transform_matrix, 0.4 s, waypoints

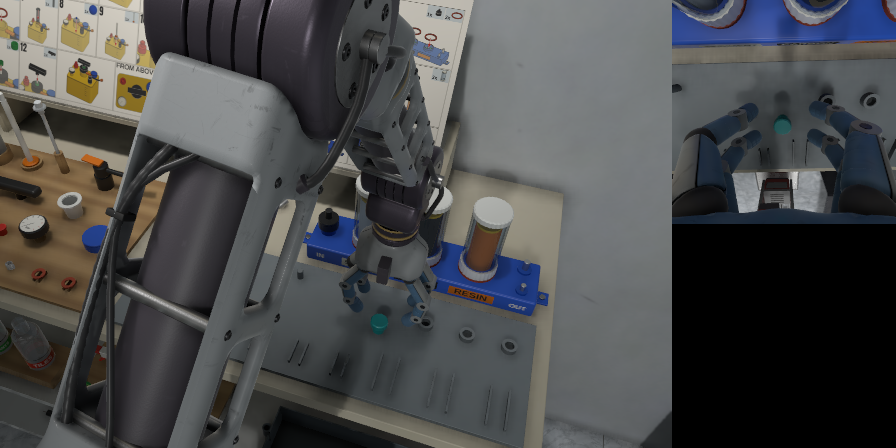R 802 -80 57, 0 0 -100, 0 -100 0, 56, tips 18 -36 146, 18 36 146, -18 36 146, -18 -36 146. Camera 287 -162 748, 66 21 -72, 32 -95 2
matrix: 1.000 0.003 0.003 0.802 0.003 -1.000 -0.003 -0.080 0.003 0.003 -1.000 0.057; gripper: 0.056; thumb: 0.018 -0.036 0.146; index: 0.018 0.036 0.146; middle: -0.018 0.036 0.146; ring: -0.018 -0.036 0.146

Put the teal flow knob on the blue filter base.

matrix: 1.000 -0.005 0.003 0.802 -0.005 -1.000 -0.004 -0.079 0.003 0.004 -1.000 0.052; gripper: 0.051; thumb: 0.018 -0.032 0.146; index: 0.018 0.032 0.146; middle: -0.018 0.033 0.146; ring: -0.018 -0.033 0.146
